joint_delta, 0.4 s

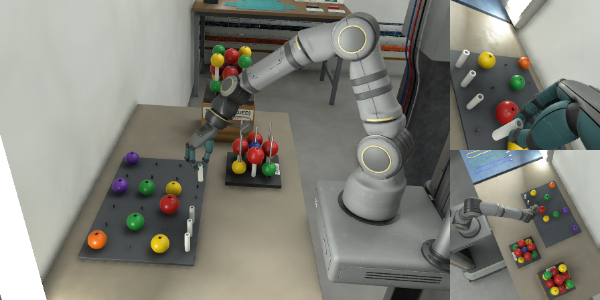R joints 36 20 14 112 45 35 -89, 487 -82 142, -1 -1 -100, 85 52 -1, 5, tips 12 30 104, 17 50 106, 4 44 105. Torso joints 571. Base. Camera 396 811 747, 3 -85 -53, -100 -6 4

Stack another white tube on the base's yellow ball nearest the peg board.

R590425436455448705460495t501506498i500494498m500501500 B500500500
